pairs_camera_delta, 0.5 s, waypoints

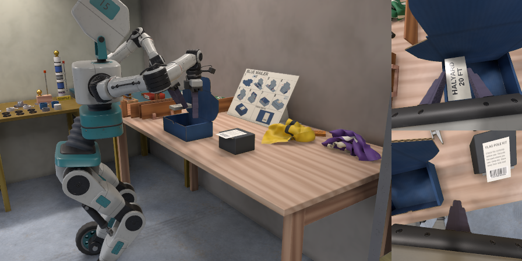R -2 -68 1597, 3 96 28, 19 27 -94, 0. L -72 -133 1836, 44 74 51, 53 25 -81, 58. Base. Camera 536, -2 -96 -29

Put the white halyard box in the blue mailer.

R: position x=+0 y=+0 z=+1 rotation rx=+0.1 ry=+0.0 rz=+0.0 | L: position x=+13 y=+111 z=+23 rotation rx=-0.6 ry=+0.4 rz=-0.3 grip=-1 | base forward=+0 left=+0 turn_left=+0.0
